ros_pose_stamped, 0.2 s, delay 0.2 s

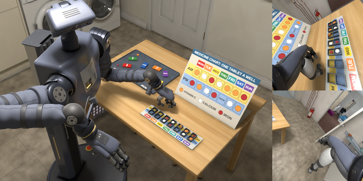R 383 -380 390, 0 0 -100, 100 0 0, 96, tips 15 -12 123, 21 106 124, 4 106 125, -13 107 122, -28 104 102. L 434 269 39, 0 0 -100, -100 -6 0, 11, tips 18 -28 106, 18 -65 108, 7 -44 74, -10 -41 65, -21 -39 59. Base. Camera 661 -912 1236, -24 70 -67, 95 33 0
right_pose: {position: {x: 0.3827, y: -0.3798, z: 0.3897}, orientation: {x: -0.707, y: -0.707, z: 0.000, w: 0.001}}
right_gripper: {position: 0.0960}
right_thumb: {thumb_x: 0.0149, thumb_y: -0.0120, thumb_z: 0.1231}
right_index: {index_x: 0.0211, index_y: 0.1056, index_z: 0.1242}
right_middle: {middle_x: 0.0039, middle_y: 0.1063, middle_z: 0.1253}
right_ring: {ring_x: -0.0126, ring_y: 0.1067, ring_z: 0.1216}
right_little: {little_x: -0.0282, little_y: 0.1044, little_z: 0.1022}
left_pose: {position: {x: 0.4337, y: 0.2688, z: 0.0387}, orientation: {x: -0.728, y: 0.686, z: 0.000, w: 0.000}}
left_gripper: {position: 0.0113}
left_thumb: {thumb_x: 0.0181, thumb_y: -0.0282, thumb_z: 0.1064}
left_index: {index_x: 0.0177, index_y: -0.0653, index_z: 0.1078}
left_middle: {middle_x: 0.0066, middle_y: -0.0438, middle_z: 0.0737}
left_ring: {ring_x: -0.0102, ring_y: -0.0408, ring_z: 0.0653}
left_little: {little_x: -0.0212, little_y: -0.0393, little_z: 0.0590}
base: {forward: 0.0000, left: 0.0000, turn_left: 0.000}

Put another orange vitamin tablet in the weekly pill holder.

right_pose: {position: {x: 0.3826, y: -0.3793, z: 0.3900}, orientation: {x: -0.707, y: -0.707, z: 0.000, w: 0.001}}
left_pose: {position: {x: 0.3871, y: 0.3718, z: 0.0380}, orientation: {x: -0.744, y: 0.668, z: -0.001, w: -0.001}}
left_gripper: {position: 0.0115}
left_thumb: {thumb_x: 0.0180, thumb_y: -0.0281, thumb_z: 0.1064}
left_middle: {middle_x: 0.0066, middle_y: -0.0440, middle_z: 0.0738}
left_ring: {ring_x: -0.0102, ring_y: -0.0398, ring_z: 0.0660}
left_little: {little_x: -0.0208, little_y: -0.0394, little_z: 0.0592}
